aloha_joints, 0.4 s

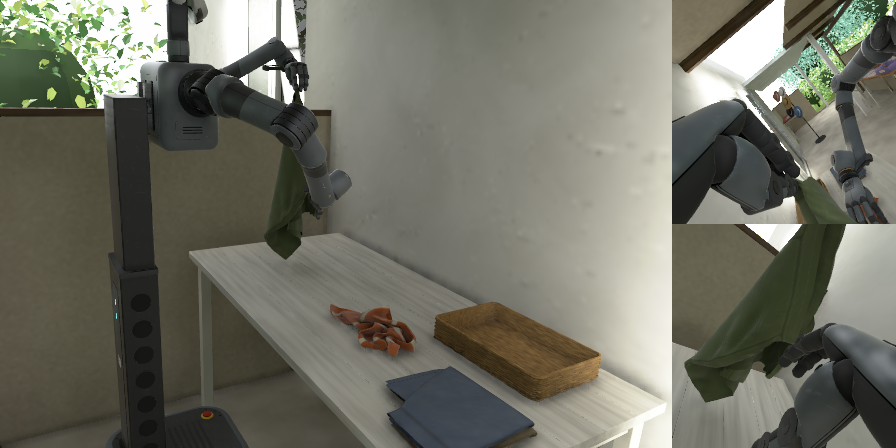R joints 40 74 -84 105 10 26 50, 475 -117 1117, 8 51 -86, 36 79 50, 78, tips 17 -1 124, 28 94 125, 6 94 125, -17 94 121. L joints 52 69 -20 98 146 -77 -52, 511 133 1495, -7 -57 -82, 11 81 -58, 0, tips 14 -36 123, 24 -48 124, 6 -49 125, -13 -48 121. Torso joints 940. Base. Camera -393 -1690 1548, 50 83 -27, 86 -50 4
[0.912, 1.199, -0.342, 1.708, 2.548, -1.351, -0.907, 0.00, 0.014, -0.036, 0.123, 0.024, -0.048, 0.124, 0.006, -0.049, 0.125, -0.013, -0.048, 0.121, 0.699, 1.286, -1.474, 1.826, 0.166, 0.461, 0.873, 0.82, 0.017, -0.001, 0.124, 0.028, 0.094, 0.125, 0.006, 0.094, 0.125, -0.017, 0.094, 0.121, 0.940, 0.000, 0.000, 0.000]

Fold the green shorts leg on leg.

[0.911, 1.199, -0.341, 1.708, 2.550, -1.351, -0.906, 0.00, 0.022, -0.073, 0.104, 0.022, -0.026, 0.112, 0.006, -0.037, 0.118, -0.012, -0.048, 0.121, 0.477, 1.215, -1.278, 1.827, 0.394, 0.503, 0.505, 0.82, 0.017, -0.002, 0.124, 0.028, 0.094, 0.125, 0.006, 0.094, 0.124, -0.017, 0.094, 0.121, 0.940, 0.000, 0.000, 0.000]
